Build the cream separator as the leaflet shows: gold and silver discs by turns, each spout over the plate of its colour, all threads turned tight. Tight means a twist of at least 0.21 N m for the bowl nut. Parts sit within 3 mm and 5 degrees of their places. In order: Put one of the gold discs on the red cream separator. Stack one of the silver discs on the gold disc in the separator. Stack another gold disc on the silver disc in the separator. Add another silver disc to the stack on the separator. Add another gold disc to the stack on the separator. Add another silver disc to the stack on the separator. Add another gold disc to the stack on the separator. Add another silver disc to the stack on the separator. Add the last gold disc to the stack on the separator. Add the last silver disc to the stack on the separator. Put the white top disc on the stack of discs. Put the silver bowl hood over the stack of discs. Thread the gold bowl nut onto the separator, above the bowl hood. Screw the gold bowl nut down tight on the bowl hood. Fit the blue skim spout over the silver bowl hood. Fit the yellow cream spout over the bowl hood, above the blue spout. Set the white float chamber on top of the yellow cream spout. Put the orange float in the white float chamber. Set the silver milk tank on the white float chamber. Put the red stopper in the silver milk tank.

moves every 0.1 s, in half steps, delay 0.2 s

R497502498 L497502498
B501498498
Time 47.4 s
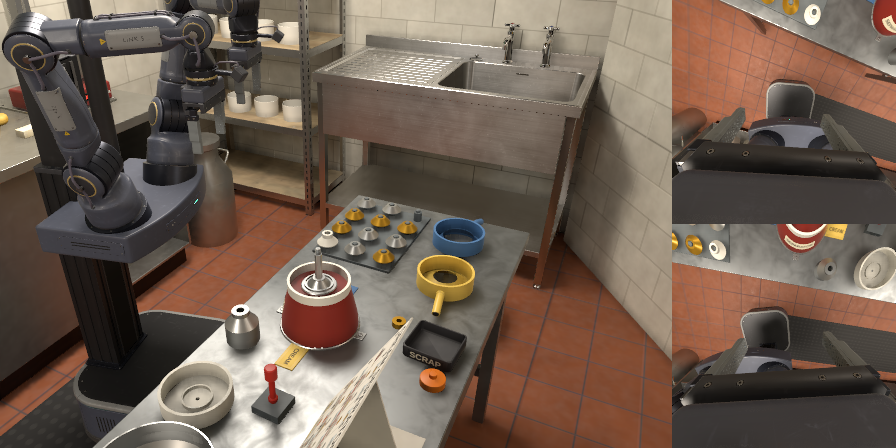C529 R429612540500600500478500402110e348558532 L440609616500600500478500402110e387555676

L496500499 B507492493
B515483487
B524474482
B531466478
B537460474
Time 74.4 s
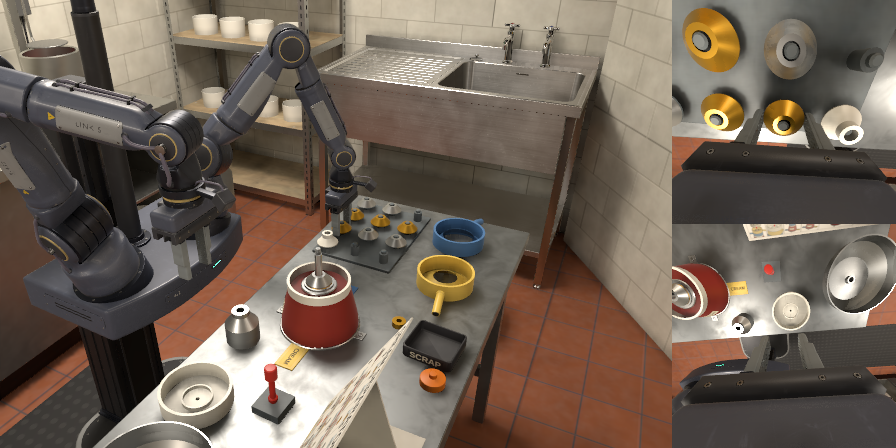C529 R438632448500600500454500411040e360558464 L500703602500600500454500411057e466573599

L496460495
L494432474
L491412446499500502500
L486410418495500504500
L482424401491500506500
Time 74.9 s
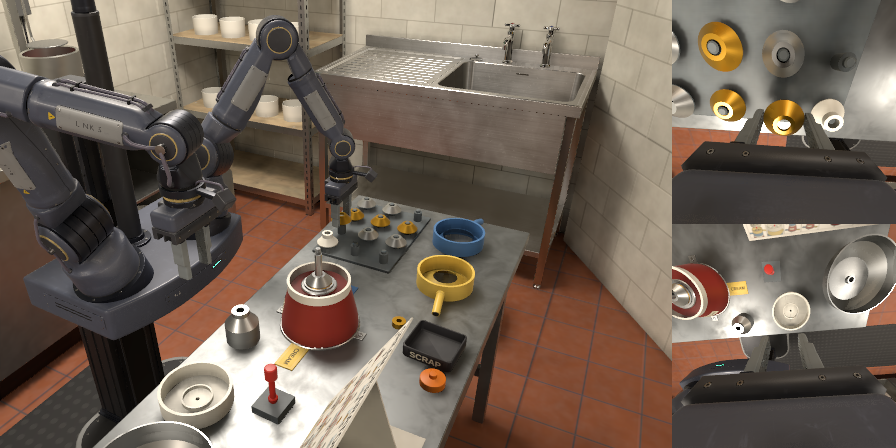C529 R438632448500600500454500411040e360558464 L500689596500600499454499411057e455565597

L483432390488500507500
L484440385486500507500
L481446381486500507500
L479450377484500509500
L480454376483500508500
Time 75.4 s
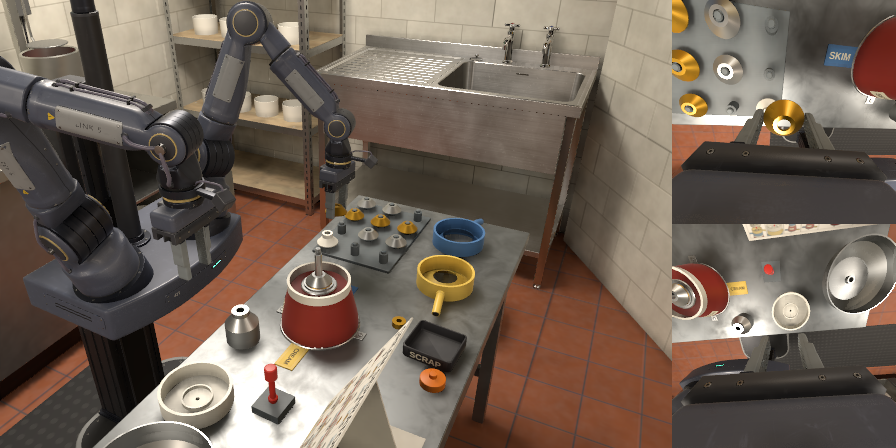C529 R438632448500600500454500411040e360558464 L496673570495599490454489412057e444559596

L480460376483500508500e521504454
L481464374483500508500
L480466373486500507500
L480472376487500505500
L480478376489500505500
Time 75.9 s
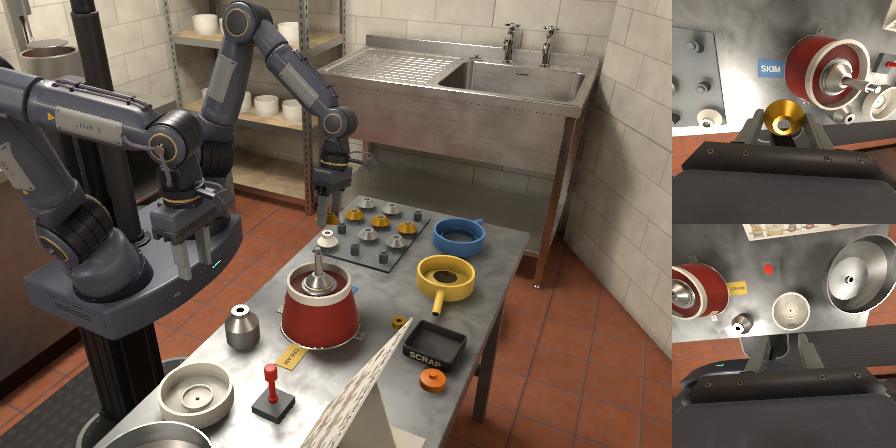C529 R438632448500600500454500411040e360558464 L491660533487596475456472415057e445559588

L483488382492500504500
L483500392
L489516430
L493524471
L499518494
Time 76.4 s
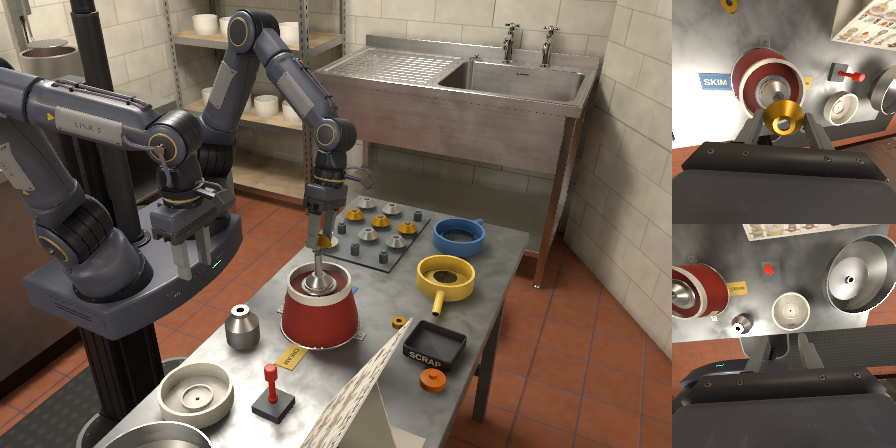C529 R438632448500600500454500411040e360558465 L487657505484594471457467416057e449561576

hold
L499502504498500499500
hold
hold
hold
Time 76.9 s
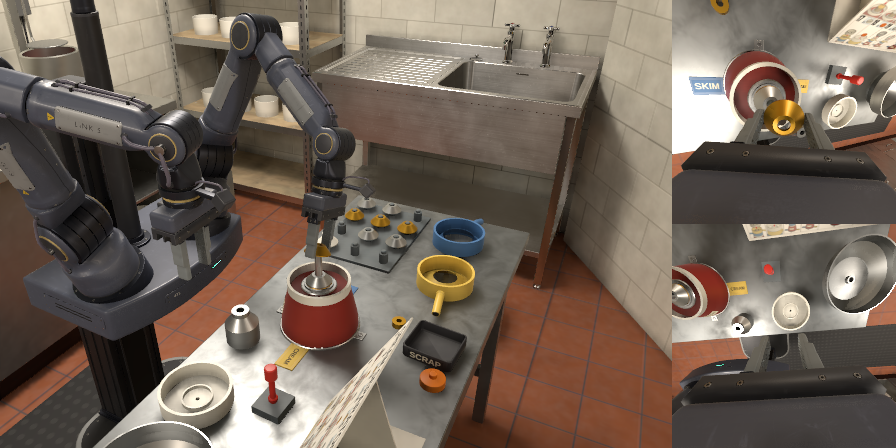C529 R438632448500600500454500411040e359558465 L487660504484594470457466417057e450562573

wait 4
L498520503
L497534505
L496528502
L497514498503498499500
L497508501514500493500
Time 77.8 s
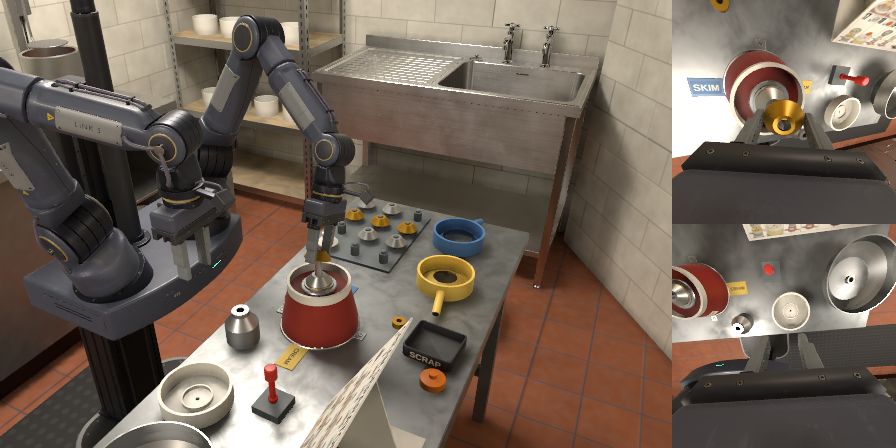C529 R438632448500600500454500411040e360558465 L487665504484594470457466417057e452563572

L498510503527500485500
L500516507534500482500
L502524508534500482500
L502536508527500485500
L500544507517500490500
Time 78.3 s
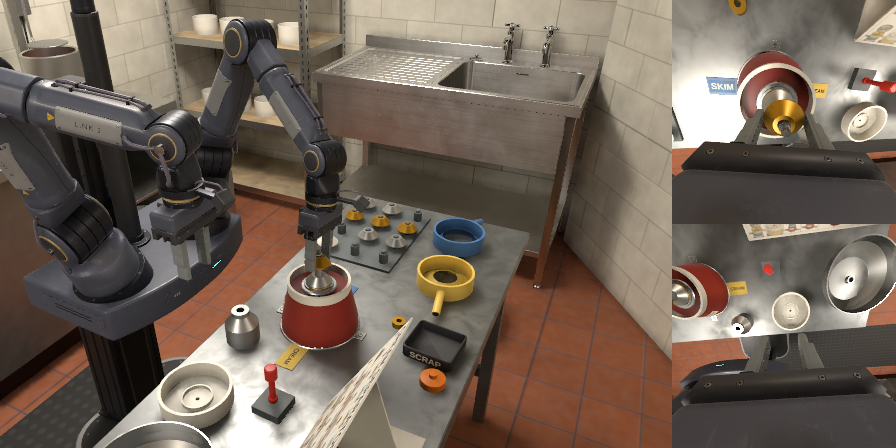C529 R438632448500600500454500411040e360558465 L487669504496600492454491411057e447563560

L499542504509500494500
L498534503504500498513
L499518502
L498508503
hold
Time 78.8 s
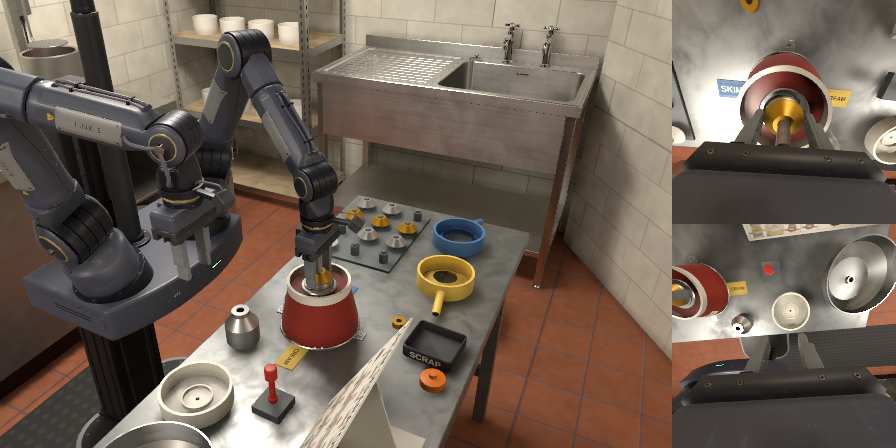C529 R438632448500600500454500411040e360558465 L488678505501600501454501411057e447566552

hold
hold
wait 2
L499480502
L499456502
L498422503
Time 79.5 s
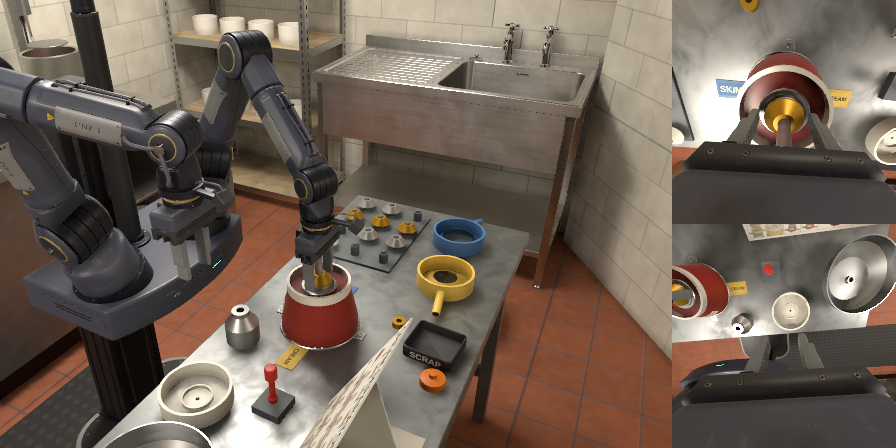C529 R438632448500600500454500411040e360558465 L488678505501600501454501411070e447567551

L502400508
L514404529
L532426553
L549458581e515498534
L561492599e526504530
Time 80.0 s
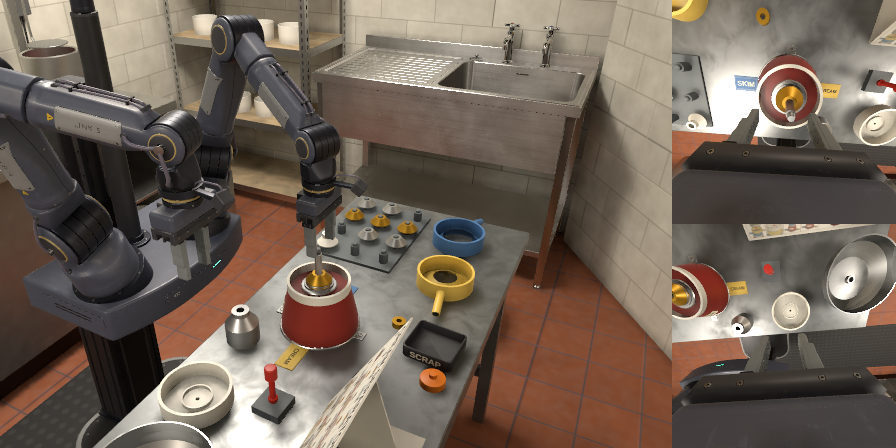C529 R438632448500600500454501411040e360558465 L490656509501600500454501411070e442561562

L568516611e536510525
L568532611500500500500e544516517
L562542605
L563548603
L561552602
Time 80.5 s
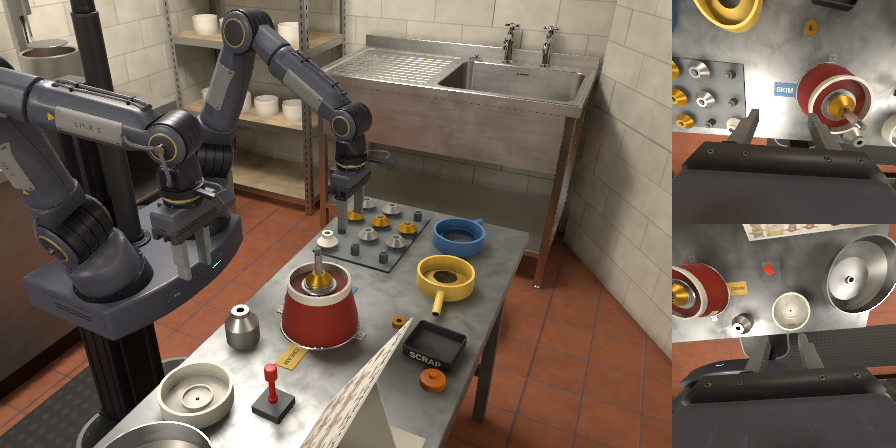C529 R438632448500600500454500411040e360558464 L507657535500600500454500411070e446560574

L560558601
L558562597
L557564594
L559570595500500500500
L555574590
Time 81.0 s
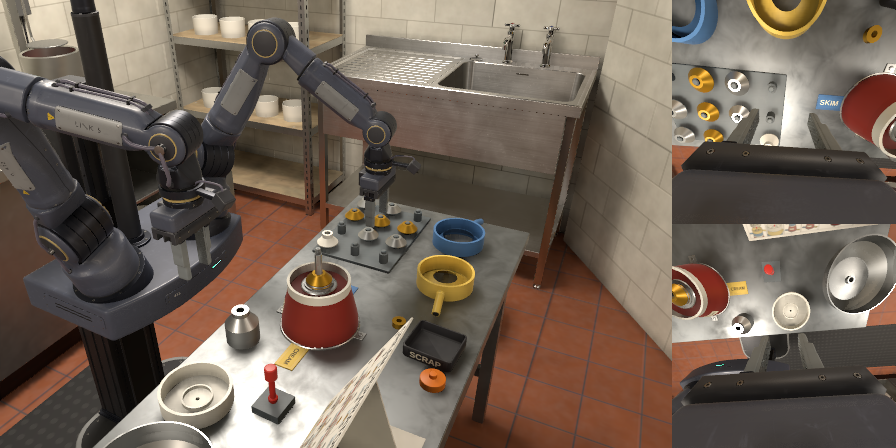C529 R438632448500600500454500411040e359558465 L524672561500600500454500411070e458566579

L547578580
L538574565
L522564539
L505544513
L498524503
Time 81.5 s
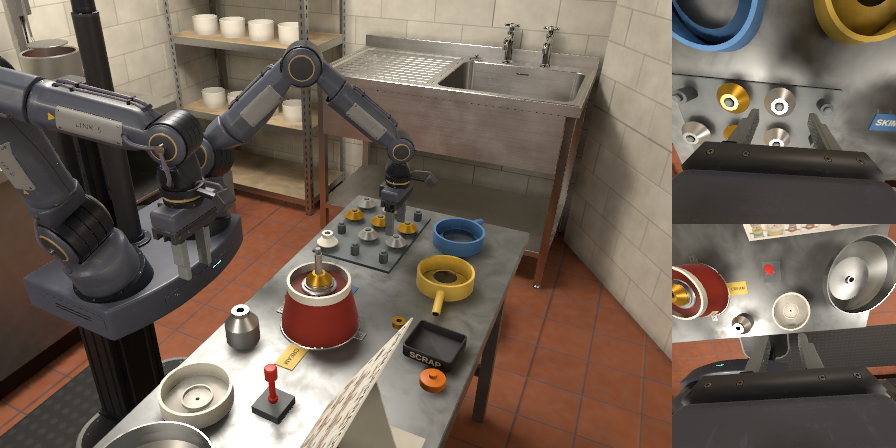C529 R438632448500600500454500411040e359558465 L537691582499600500454500411070e475579584

hold
hold
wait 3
L498500499
hold
hold
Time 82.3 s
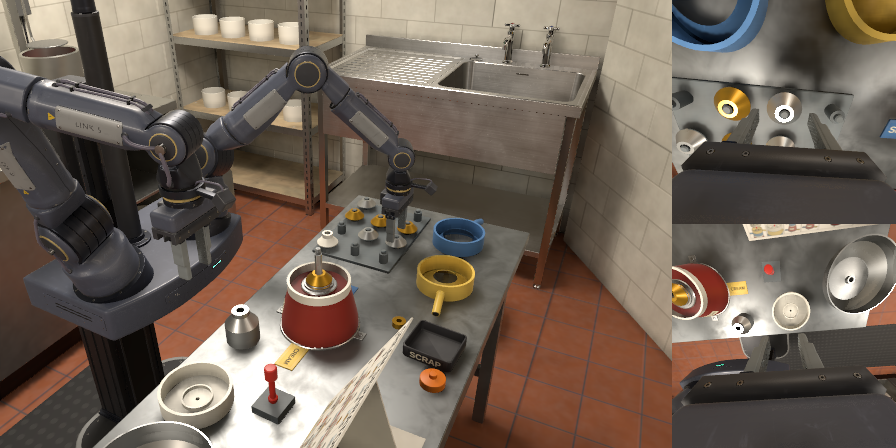C529 R438632448500600500454500411040e359558465 L537696583500600500454500411070e478583585

hold
L497514501
L497528501
L497536501
L498532499498498499500
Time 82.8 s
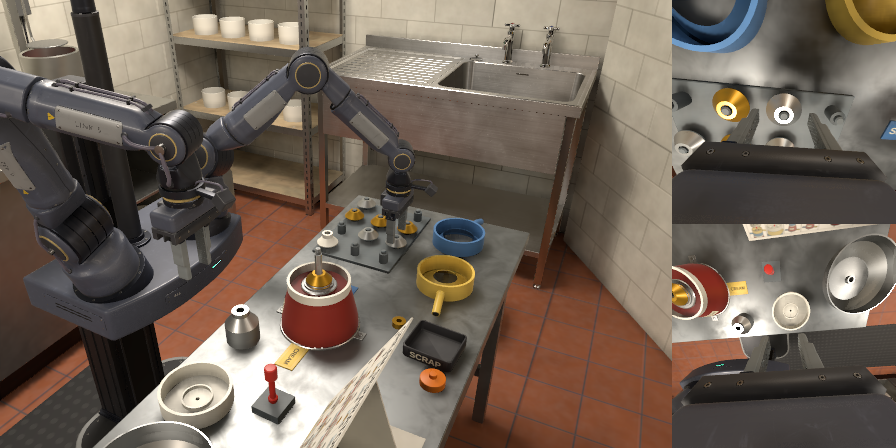C529 R438632448500600500454500411040e359558465 L537699583500600500454500411070e479584584

L497520501
L497508501
hold
L497500501500500500483
hold
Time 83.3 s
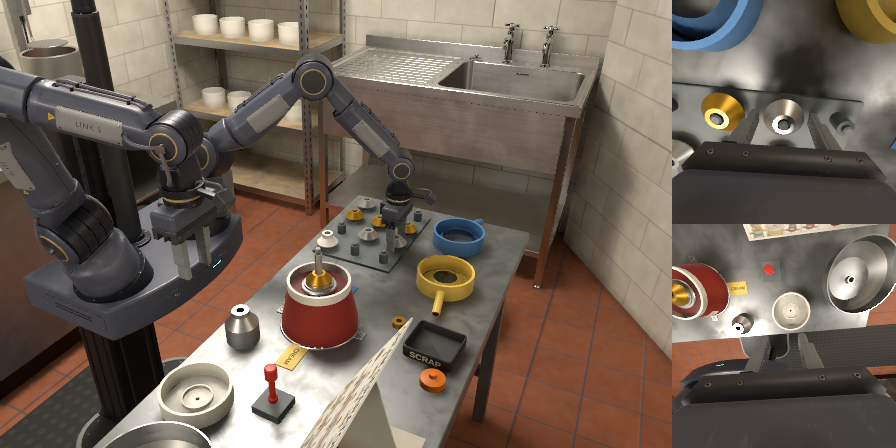C529 R438632448500600500454500411040e359558465 L538703583500600499455499411070e481587584

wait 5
L497500501500500500495
hold
hold
L497484501
L493462496
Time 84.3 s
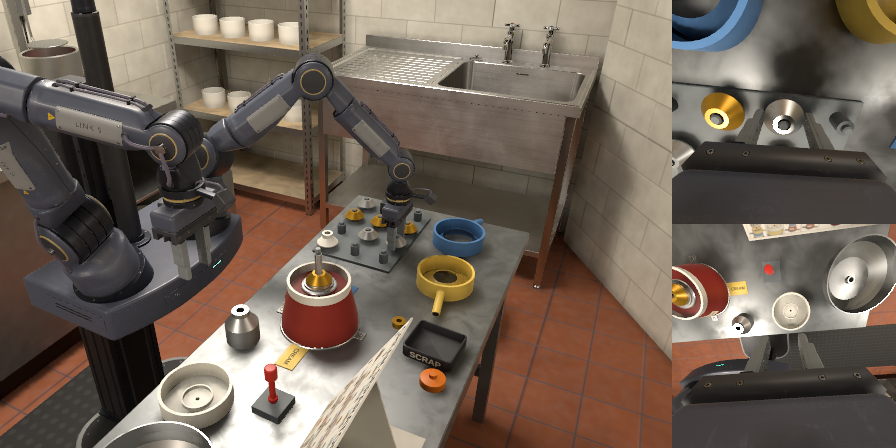C529 R438632448500600500454500411040e359558465 L538703583500600500455499411057e481587584

L482436476
L466420453
L452416431496502502500e458456469
L442422418491500506500
L440432411488500507500
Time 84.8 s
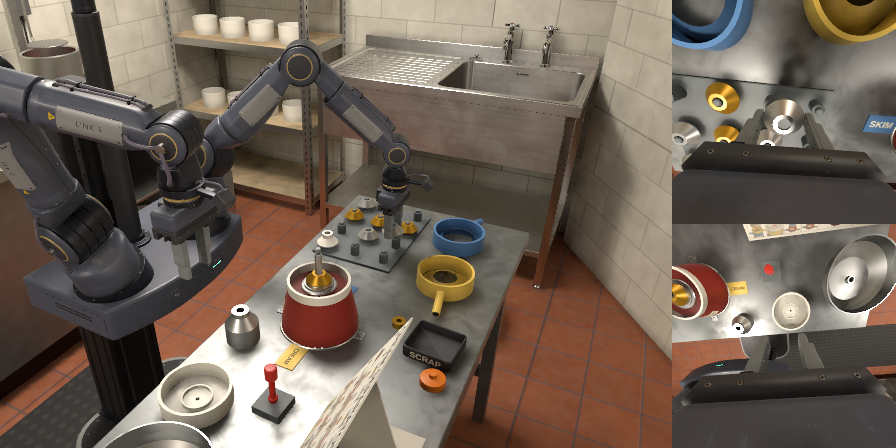C529 R438632448500600500454500411040e359558465 L533689576500600499455499411057e474579583

L438438410486500507500
L437442407484500509500
L435444403484500509500
L433446399484500509500
L433450399484502509500
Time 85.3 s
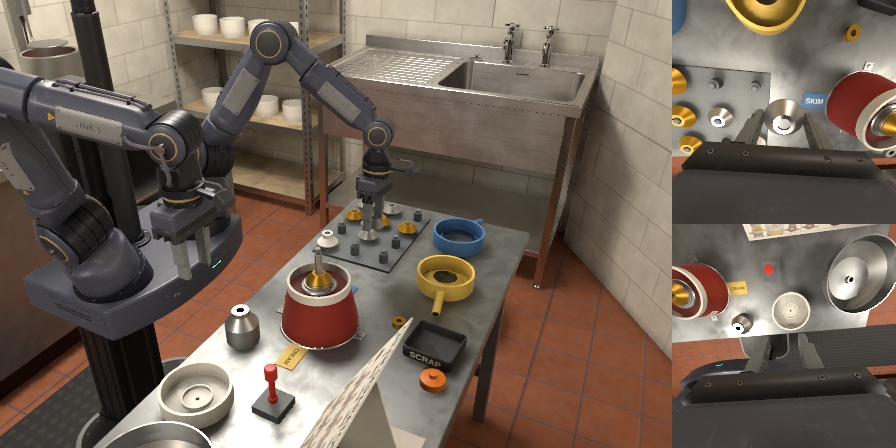C529 R438632448500600500454500411040e360558465 L516669549493599486455484412057e457565582

L432454401484500509500
L431458398484500509500
L431464398486500507500
L431472398489500505500
L436490409493500503500
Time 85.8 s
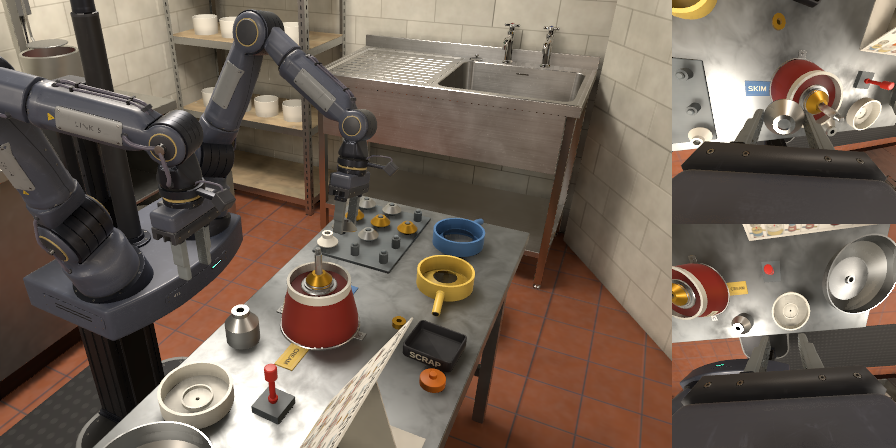C529 R438632448500600500454500411040e360558465 L500658524486596474457471415057e451562581

L446508423
L466524450
L485530480
L495522497
hold
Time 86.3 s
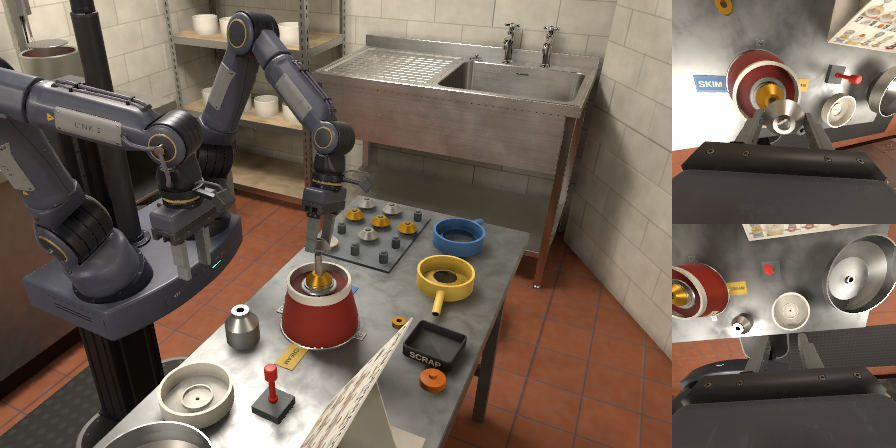C529 R438632448500600500454500411040e360558465 L487658504485594470457467416057e449561574

hold
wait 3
L499502504
hold
hold
hold
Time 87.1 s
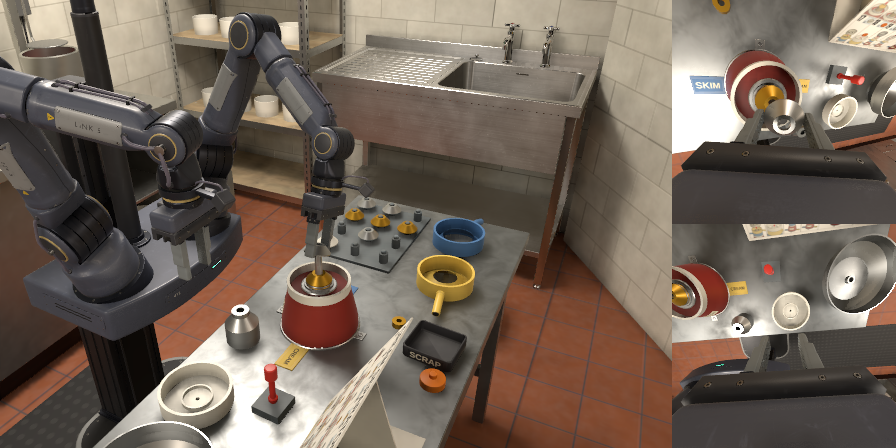C529 R438632448500600500454500411040e360558465 L487660504485594470457466416057e450562573

L497520501e518512473
L497534501498500499500e523518470
L496528499e522518474
L497512498501500498500e516514477
L497508501513500495500e504508459
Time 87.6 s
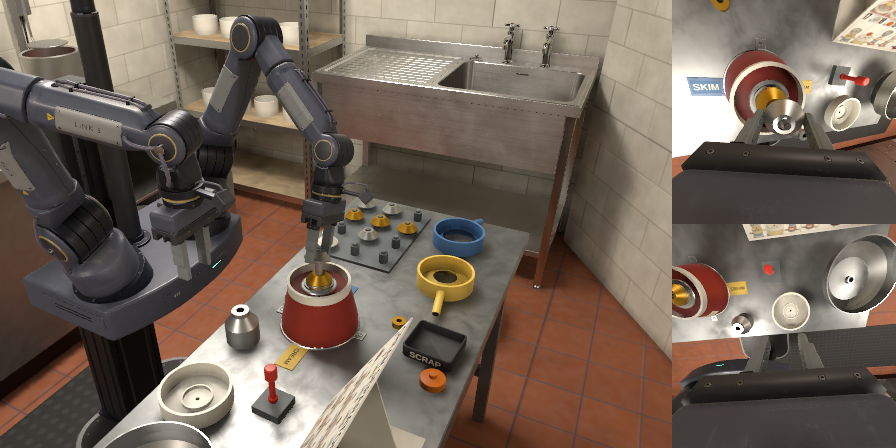C529 R438632448500600500454500411040e360558465 L487665504485594469457466416057e451562571

L499510504526500486500e491508441
L500516507534500482500
L502526508534500482500
L501544506527500485500
L499558504518500491513
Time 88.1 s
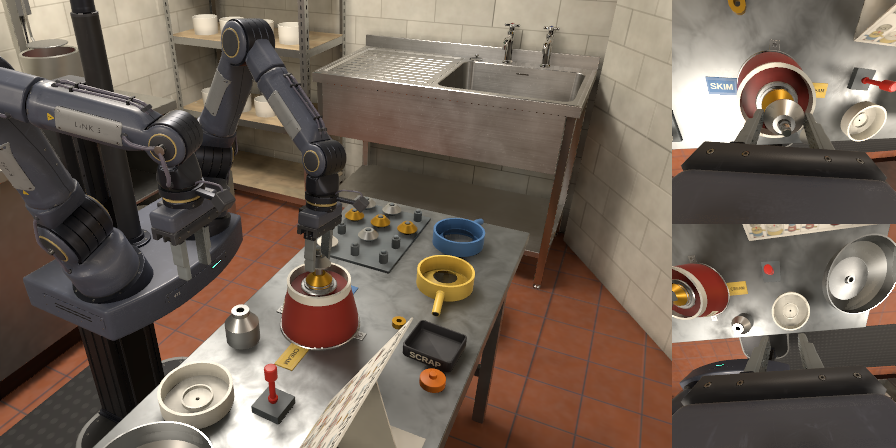C529 R438632448500600500454500411040e360558465 L487668504494599488455486412057e447563563

L498544506509500494500
hold
L498502503500500500500
hold
hold
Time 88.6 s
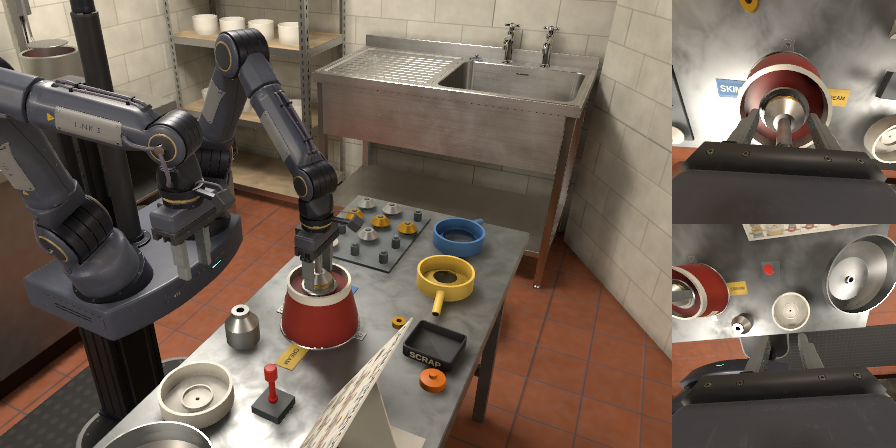C529 R438632448500600500454500411040e360558465 L487677505500600500454500411070e446566551

hold
hold
L498480503
L498454503
L499422504
L504400512
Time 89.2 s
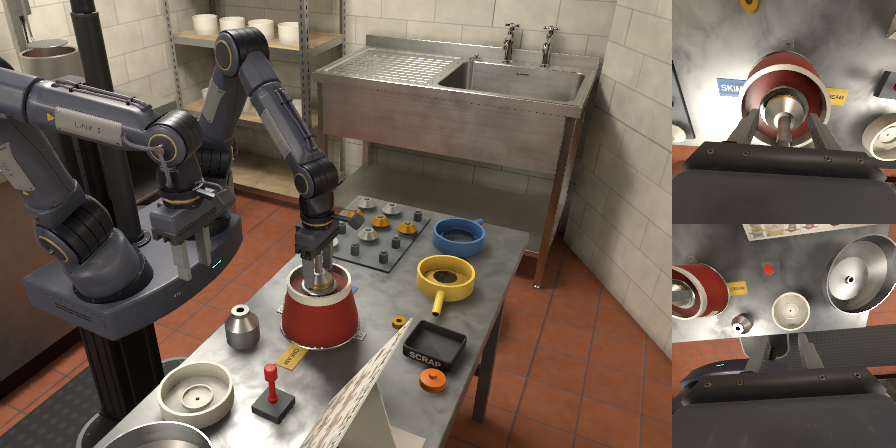C529 R438632448500600500454500411040e360558465 L487674505500600500454500411070e445565552

L520404538
L539426567
L557458594
L566486610
L567508615
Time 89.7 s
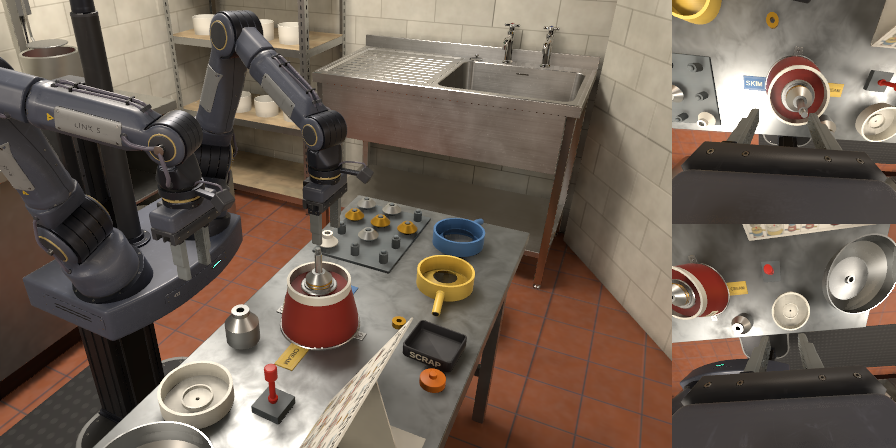C529 R438632448500600500454501411040e360558465 L495651517500600499454500411070e442559569

L565518614
L566528612
L566534610e548522501
L564538609
L564542609
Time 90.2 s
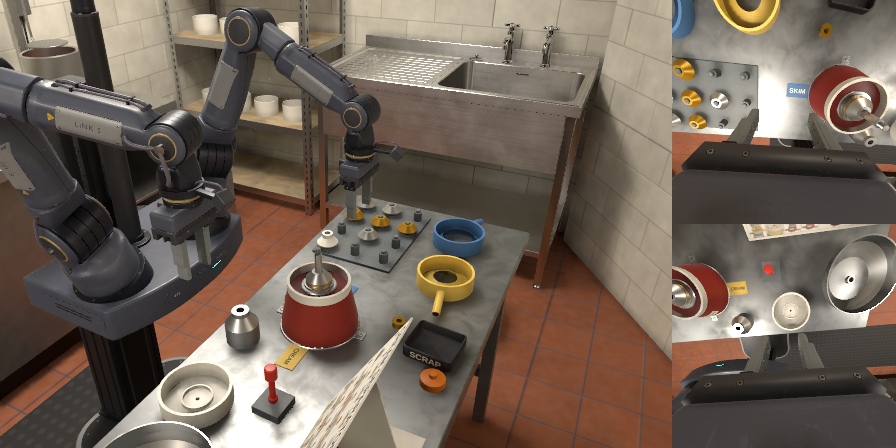C529 R438632448500600500454500411040e360558465 L512656544500600499454499411070e447560578

L562548605
L562552605
L560556604
L560558601
L559564598
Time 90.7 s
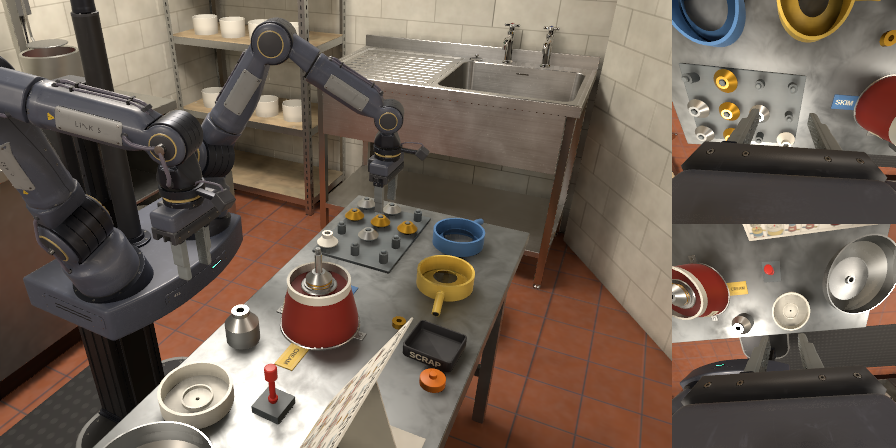C529 R438632448500600500454500411040e359558465 L531669576500600499454499411070e463569584

L558570597
L551578585
L541582571
L524572543
L508552517
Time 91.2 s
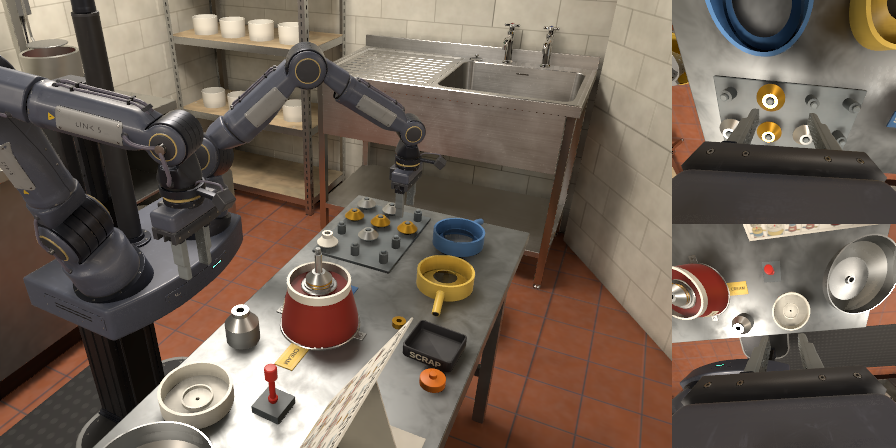C529 R438632448500600500454500411040e359558465 L546689600499600499454499411070e480586591

L499526502
hold
hold
hold
hold
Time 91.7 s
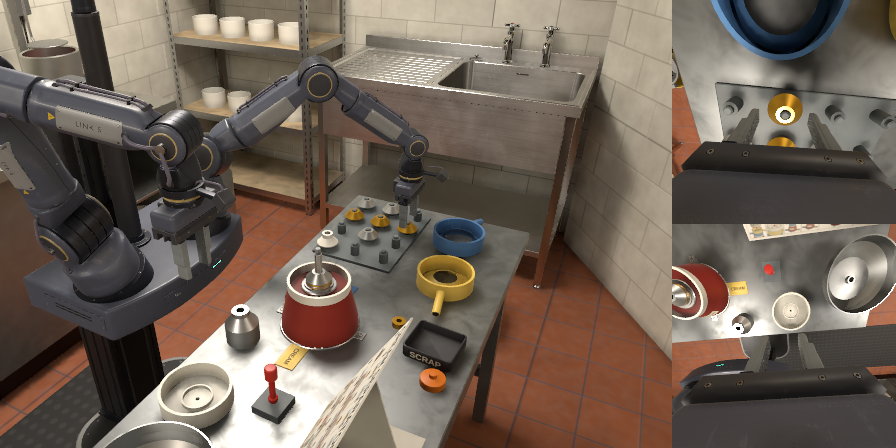C529 R438632448500600500454500411040e359558465 L548696602500600500454500411070e483590592

hold
L497500498
L495498497
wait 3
L497516501
L497530501
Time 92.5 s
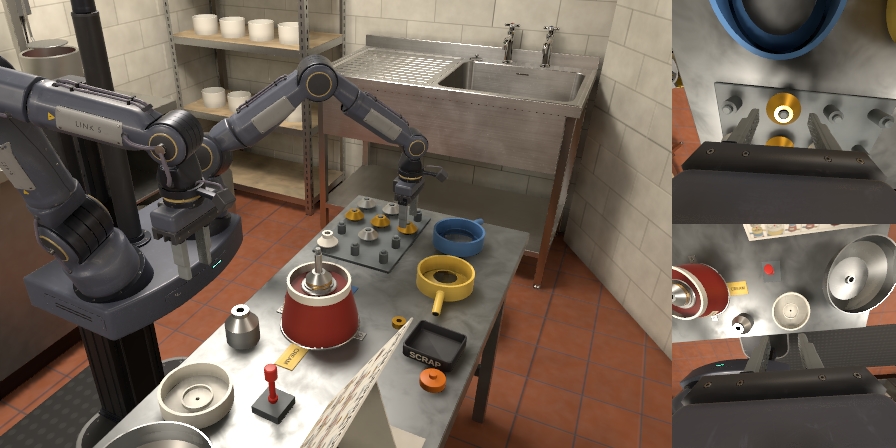C529 R438632448500600500454500411040e359558465 L547696601500600500454500411070e482590592

L497538501
L497534501
L496522499
hold
hold
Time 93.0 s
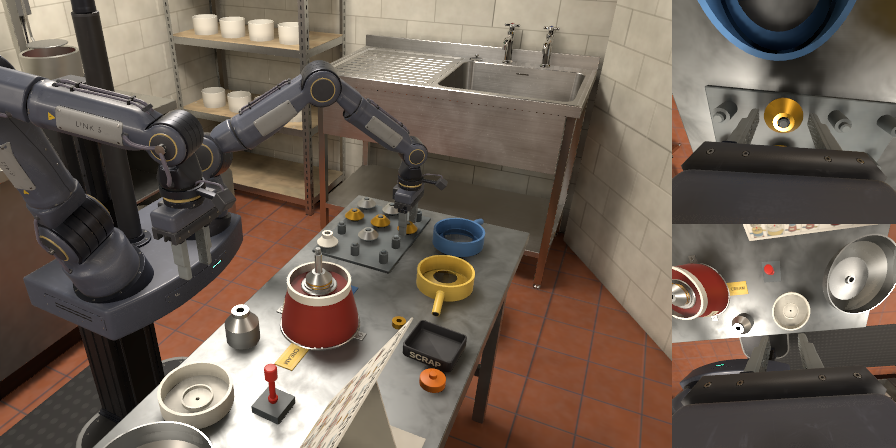C529 R438632448500600500454500411040e359558465 L547703601500600500454500411070e485594592

L497498501500500500483
hold
hold
hold
hold
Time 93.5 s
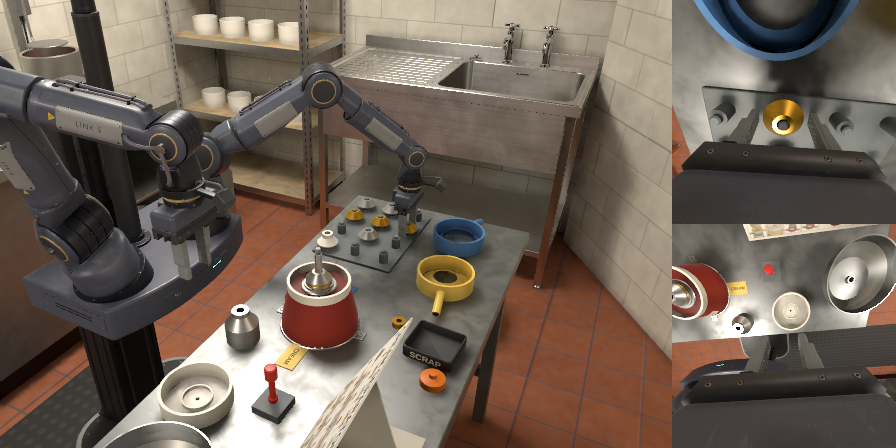C529 R438632448500600500454500411040e359558465 L547703601500600500454500411070e485594592

hold
hold
L497500501500500500495
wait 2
L496482499
L493460493
L480438472
L464426447e471452461
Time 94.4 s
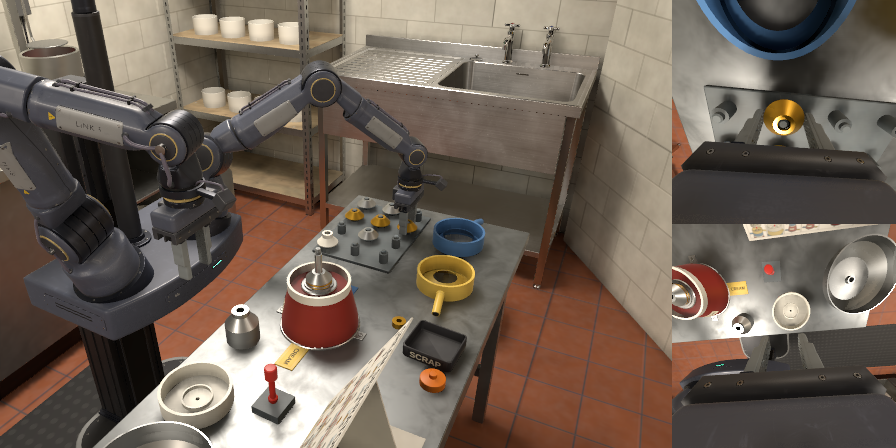C529 R438632449500600500454500411040e359558465 L547699601500600500454500411057e483591591

L449422422497500501500e461446457
L441430409495500504500
L435438403491500506500
L435442400488500507500
L432446396487500508500
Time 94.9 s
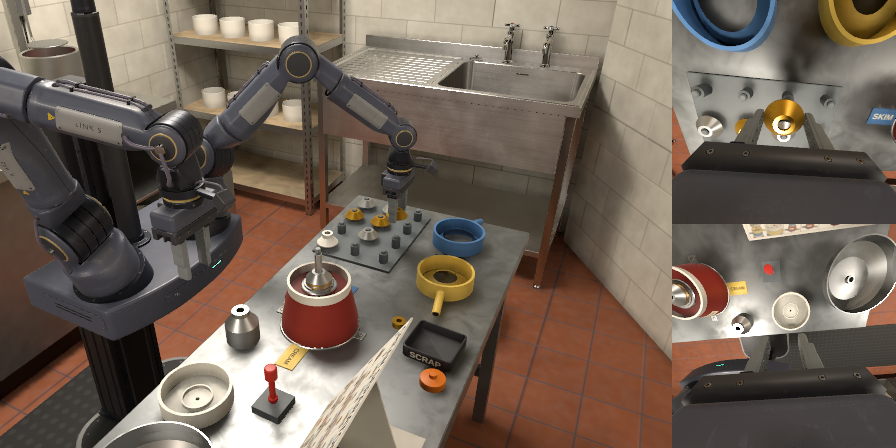C529 R438632448500600500454500411040e359558465 L534680580498600496454496411057e470574585

L432448396487500508500
L432452394484500509500
L430454392484500509500
L430458392486500507500
L430458390486500507500
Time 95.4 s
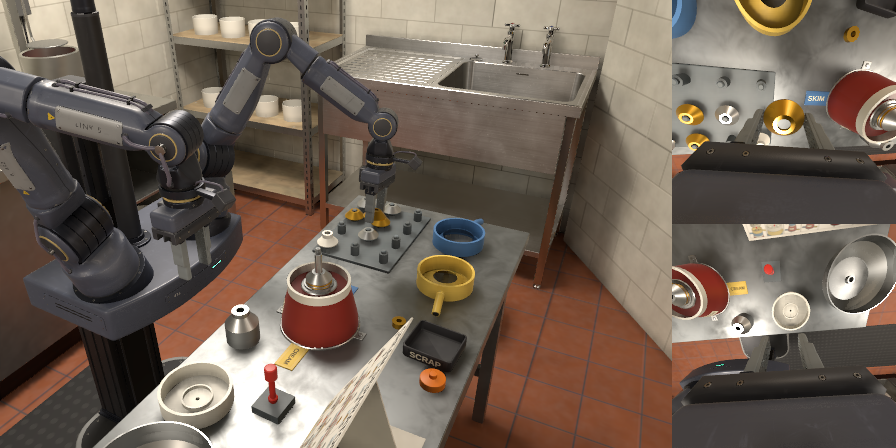C529 R438632448500600500454500411040e360558465 L517667552491598484455482412057e457565583

L430462390486500507500
L430466392488500507500
L427472390488500507500e494498459
L430480392489500505500
L434494398
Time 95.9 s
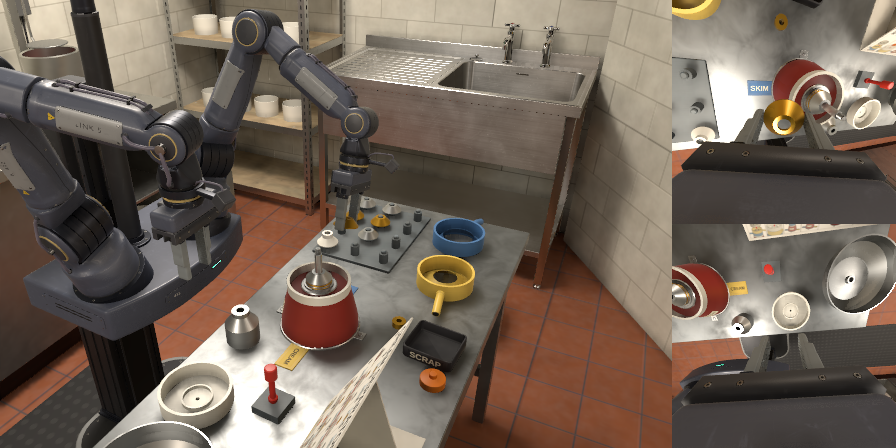C529 R438632448500600500454500411040e360558465 L499657523486595473457469415057e449561580

L441510412
L460524444
L481530478
L493522496
hold
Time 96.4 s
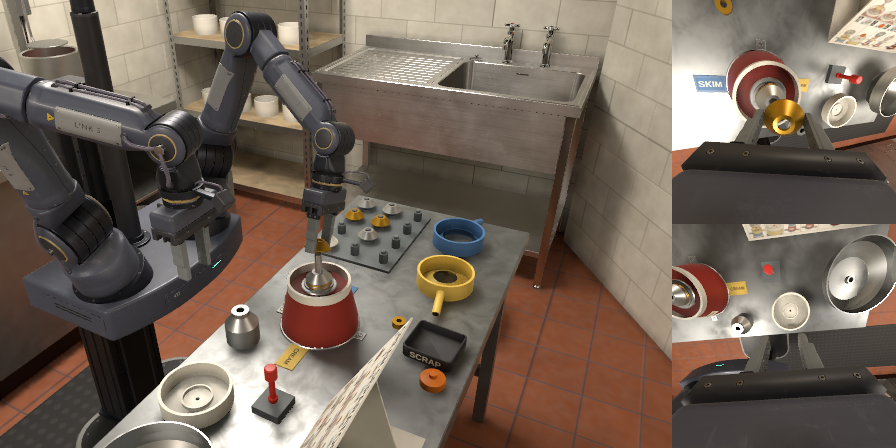C529 R438632448500600500454500411040e360558464 L486660504485594470457467416057e448561571

hold
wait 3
L499502504
hold
hold
L499500502
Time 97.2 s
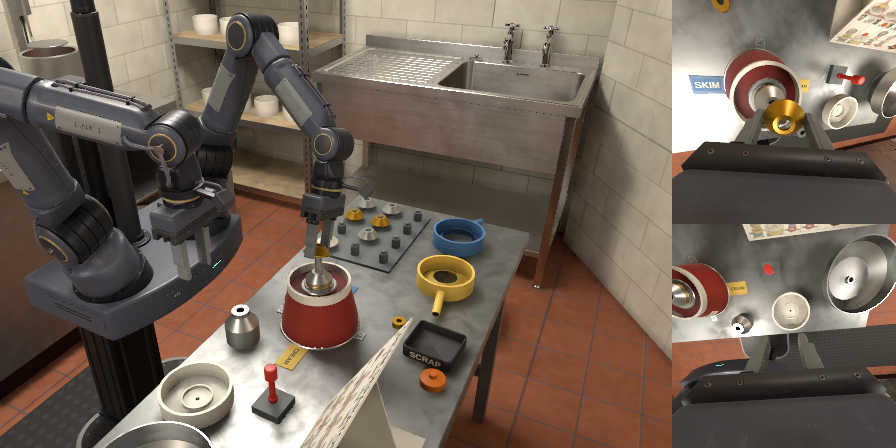C529 R438632448500600500454500411040e360558465 L487661504485594470457466416057e449561571

hold
L499504502
L498520503498502499500
L498532503
L497526501
L497514498501500498500
L496508499513500492500
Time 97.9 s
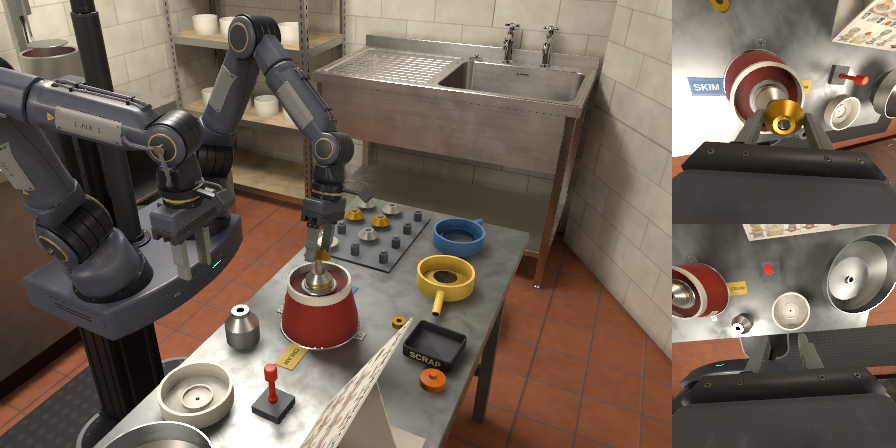C529 R438632448500600500454500411040e360558465 L487665504485594470456466417057e451563569

L499510504526500486500
L501516506534498482500
L502526508534498482500
L500540507527500485500
L498550506518500491513
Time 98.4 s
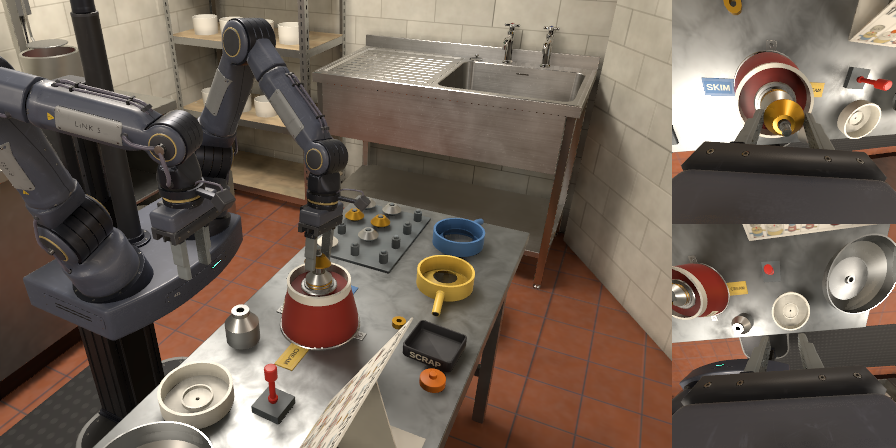C529 R438632448500600500454500411040e360558465 L487668504493599485455483412057e447563562

L499536504511500495500
hold
L498504503
hold
hold
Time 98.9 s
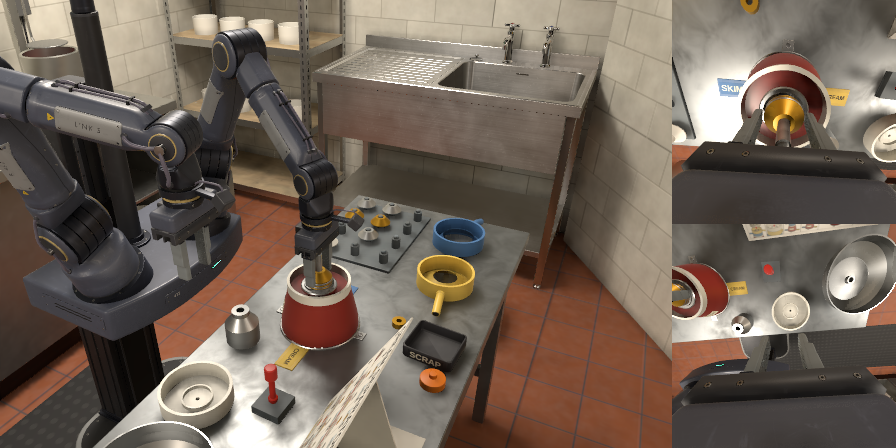C529 R438632448500600500454500411040e360558465 L487676505501600501454501411068e444566550

hold
hold
L499480502
L498456503
L499426504
L504404512
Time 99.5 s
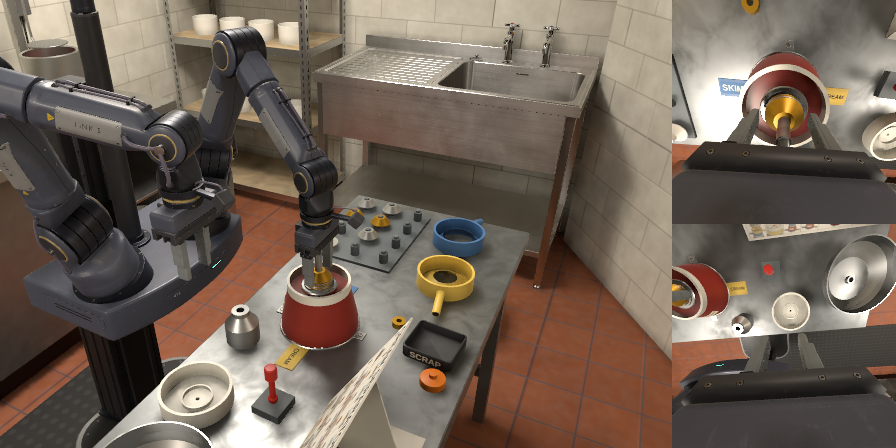C529 R438632448500600500454500411040e360558465 L487672505500600500454500411070e443564553

L511408537
L520434567
L532468596e507492546
L540496616
L539520621
